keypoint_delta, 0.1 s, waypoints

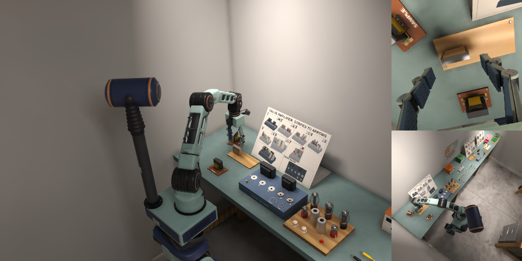R 95 1310 1826, -1 100 -1, 62 0 -79, 86. Base. Camera 1420, -6 55 83, 99 10 0

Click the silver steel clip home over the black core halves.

R502506502501500501502501501 B500500500
